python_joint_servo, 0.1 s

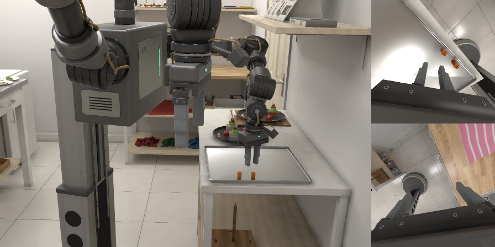R joints -9 131 13 111 -75 38 124, 387 -508 1302, 0 0 -100, 0 -100 0, 110. L joints 87 31 -115 111 -66 -12 124, 447 225 944, 0 0 -100, -70 -72 0, 28. Torso joints 872. Base. Camera 541 -1146 1521, -24 92 -30, 97 25 2
right.servo_j([-0.159, 2.281, 0.233, 1.931, -1.305, 0.655, 2.166])
right.gripper.move(0.110)
left.servo_j([1.520, 0.547, -2.007, 1.942, -1.152, -0.203, 2.159])
left.gripper.move(0.028)
torso.move(0.872)
base.move(0.000, 0.000, 0.000)

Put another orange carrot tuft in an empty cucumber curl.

right.servo_j([-0.157, 2.282, 0.235, 1.934, -1.305, 0.656, 2.169])
left.servo_j([1.506, 0.465, -1.983, 1.887, -1.164, -0.190, 2.191])
